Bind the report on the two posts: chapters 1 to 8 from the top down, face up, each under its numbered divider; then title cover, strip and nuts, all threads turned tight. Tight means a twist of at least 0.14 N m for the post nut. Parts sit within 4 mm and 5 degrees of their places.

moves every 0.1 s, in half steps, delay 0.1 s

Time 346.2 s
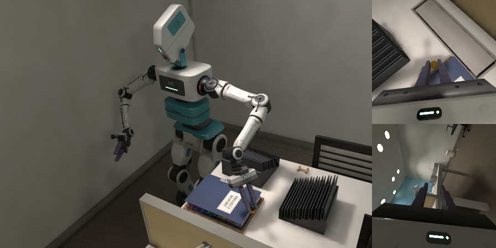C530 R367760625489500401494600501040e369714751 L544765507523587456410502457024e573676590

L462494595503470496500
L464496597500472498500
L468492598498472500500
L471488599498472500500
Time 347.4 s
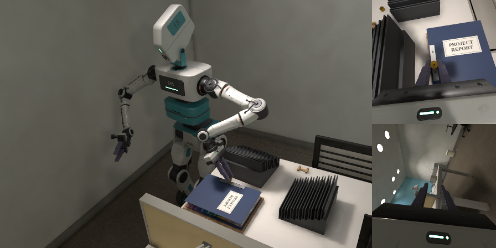C530 R367760625489500401494600501040e369714751 L528764560543585470443500418024e569681587

hold
hold
hold
L489502506
L477504514
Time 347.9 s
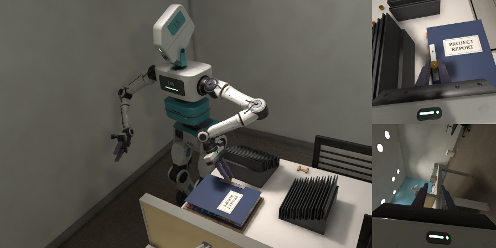C530 R367760625489500401494600501040e369714751 L527765560543585470443500418024e569681587

L477504514
L484504512
L491504507e487500492
L493504503e493500495
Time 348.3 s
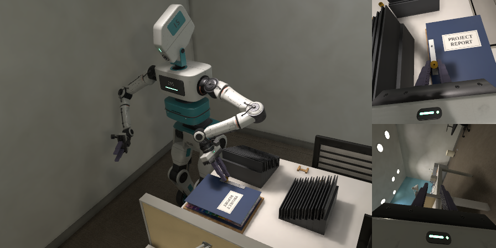C530 R367760625489500401494600501040e369714751 L523766563543585470443500418024e565684585

Le494500497
L502504502
L500504500
L500504500
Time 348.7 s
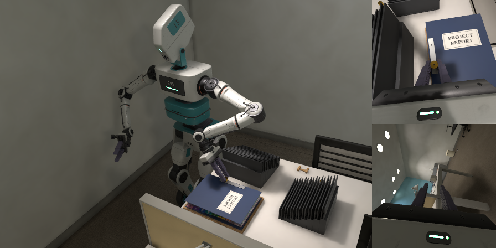C530 R367760625489500401494600501040e369714751 L523766563543585470443500418024e564684584

L500504500
L500506500
L500504500
L498502498
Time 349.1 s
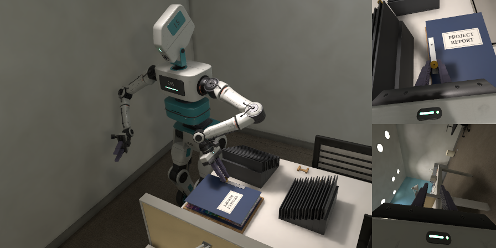C530 R367760625489500401494600501040e369714751 L523767563543585470443500418024e564684584

L500504500
hold
L500504498500500500500
hold
hold
L500502498500500500514
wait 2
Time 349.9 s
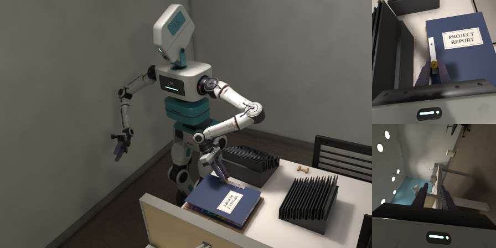C530 R367760625489500401494600501040e369714751 L523768563544585470443500418024e564684584

hold
L500502500
hold
hold
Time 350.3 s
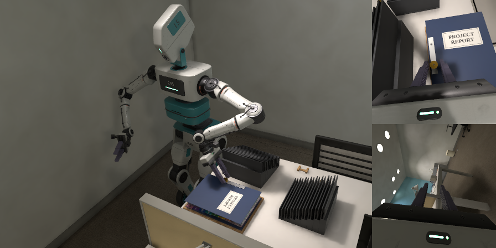C530 R367760625489500401494600501040e369714751 L523768563544585470443500418038e564684584

L500500500502500502500
L500502502508500512500
L500504502516500523500
L498506502521500530500
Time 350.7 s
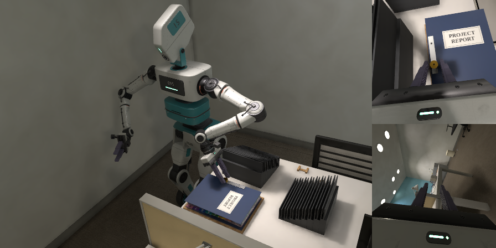C530 R367760625489500401494600501040e369714751 L523768564538589474443500418038e566683585

L498506502521500532500
L497504504521500532500
L497502504521500530500
L498502502519500530500
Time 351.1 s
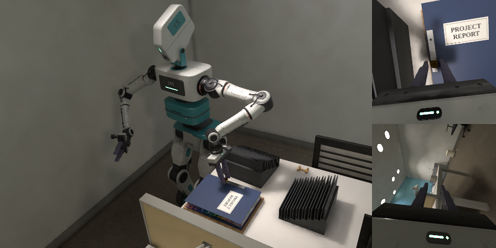C530 R367760625489500401494600501040e369714751 L522770564516598489443501418038e575674593

L498502502517494529500
L500500502511468518500
L500500500503442507500
L498500500500430500500
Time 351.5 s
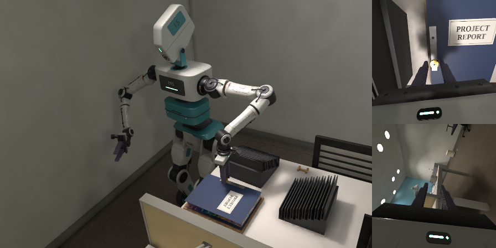C530 R367760625489500401494600501040e369714751 L522770564500600500457500409038e580669598

L500500500500432500483
L500500500500456500500
L500502500500482500500
L500502502
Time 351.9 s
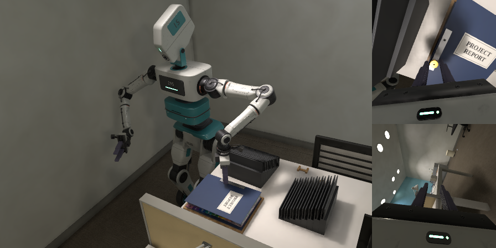C530 R367760625489500401494600501040e369714751 L522770564500600500497500400026e580669598

hold
L500502502500500500500
L500502502500500500494
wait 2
L500502502500546500500
L500502502500592500500
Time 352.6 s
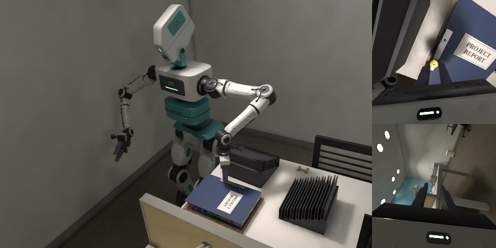C530 R367760625489500401494600501040e369714751 L522770564500600500498500400025e580669598

L500502502500610498500
L500500502500610498500
L500500502500610500500
L500500502502610500500
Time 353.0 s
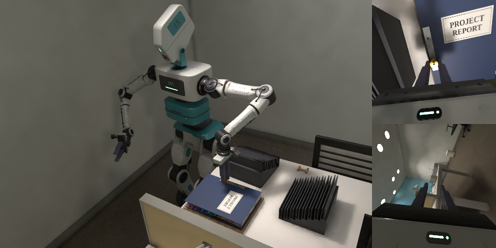C530 R367760625489500401494600501040e369714751 L522770564500600500430500428025e580668598

L500500502502610500500
L500500502500610500500e504504503
L500500502500610500500
L500500502500610500500
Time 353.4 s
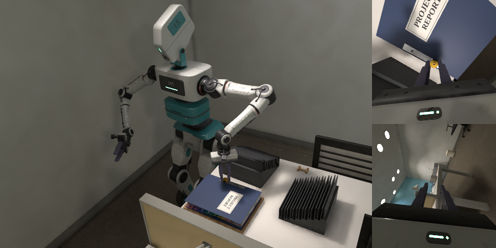C530 R367760625489500401494600501040e369714751 L522770564500600500400500503025e580668598

L500500502500610500500
L500500502500610498500
L500500502500610498500
L500500502502610500500
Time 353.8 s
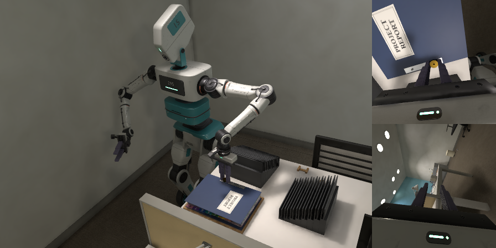C530 R367760625489500401494600501040e369714751 L522770564500600499435500576025e580668598

L500500502502610500500
L500500502500608500500
L500500502500608500500
L500500502500610498500
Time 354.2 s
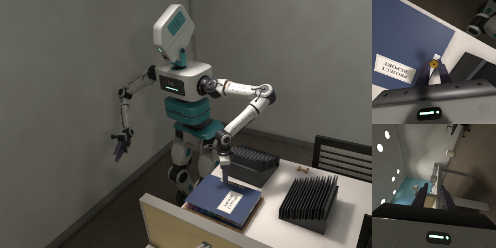C530 R367760625489500401494600501040e369714751 L522770564500600500512500599025e580668598

L502500500500610498500e502506500
L502500500500610498500
L502500500500608500500
L502500500500608500500
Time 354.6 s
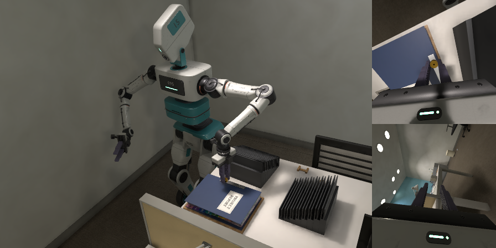C530 R367760625489500401494600501040e369713751 L521770564500600500582500557024e580668598

L502500500500610498500
L500500500500610498500
L500500500500608498500
L500500500500602498510
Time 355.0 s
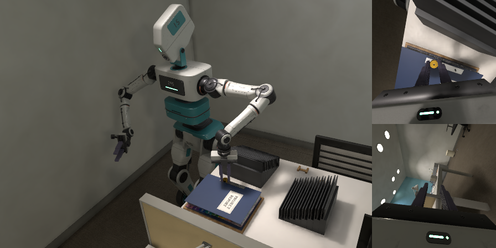C530 R367760625489500401494600501040e369714751 L522770565500600500598500479024e580668598

L500500500500566500500
L500500500500518500500
L500500500500460500500
L500500500500414500500
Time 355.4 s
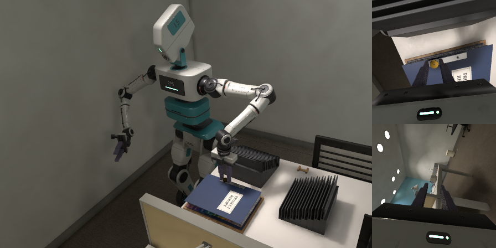C530 R367760625489500401494600501040e369714751 L522770565500600500577500436034e580667598

L500500500500394500500e504508503
L500500500500390500500
L498500498500390500500
L500500500500392500500
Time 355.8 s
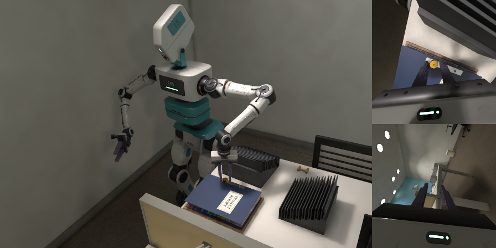C530 R367760625489500401494600501040e369714751 L522770564500600500600500503034e580668598

L500500500500392500500
L500500500500390500500
L500500500500390500500
L500500500500392500500
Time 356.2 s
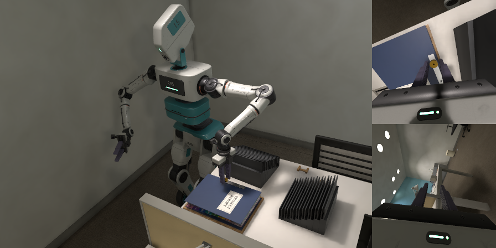C530 R367760625489500401494600501040e369714751 L522770565500600500565500576034e580668598

L500500500500392500500
L500500500500390500500
L500500500500390500500
L500500500500392500500
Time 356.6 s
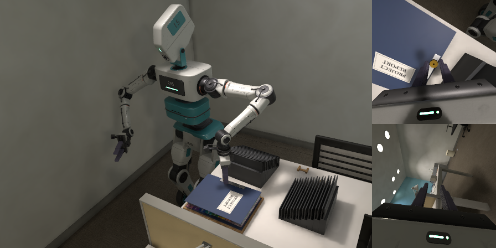C530 R367760625489500401494600501040e369714751 L522770565500600500488500599034e580668598

L500500500498392500500e504506503
L500500500498390500500
L498500500500390502500
L500500500500390500500
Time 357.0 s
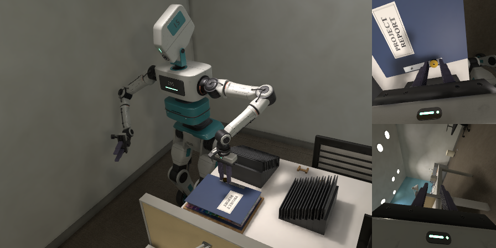C530 R367760625489500401494600501040e369714751 L522770564500600500419500558034e580669598

L500500498500392500500
L500500500500392500500
L500500500500390500500
L500500500500390500500
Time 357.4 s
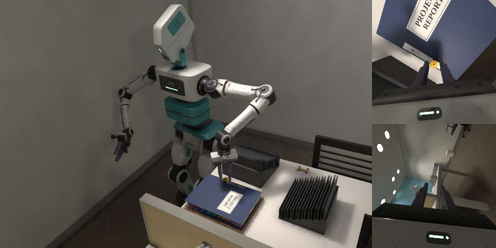C530 R367760625489500401494600501040e369714751 L522770564500600500402500479034e580669598

L500500500500392500500
L500500500500392500500
L500500500500390500500
L500500500500398500487
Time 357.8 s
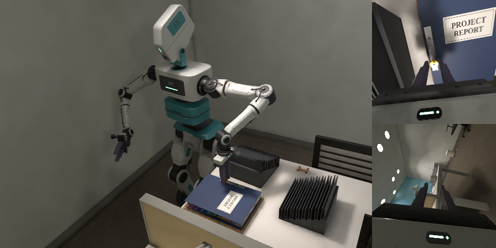C530 R367760625489500401494600501040e369714751 L522770564500600500449500414034e580668598

L500500500500436500500e506508503
L500500500500474500500
hold
hold
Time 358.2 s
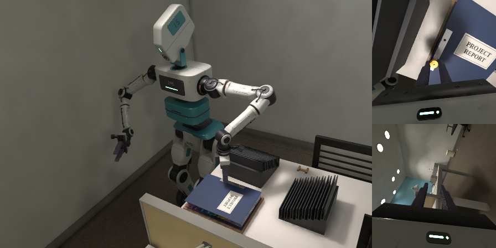C530 R367760625489500401494600501040e369713751 L522770564500600500498500400025e580669598

hold
L500500502500502500495
hold
hold
L500500502500546500500
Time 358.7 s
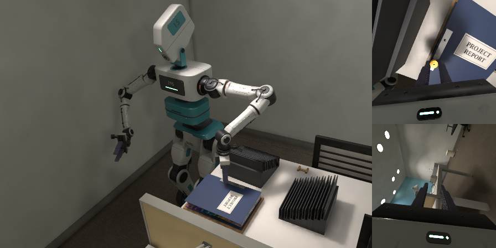C530 R367760625489500401494600501040e369714751 L522770564500600500497500400025e580669598

L500500502500592500500
L500500502500608500500
L500500502500610500500
L500500502500610500500
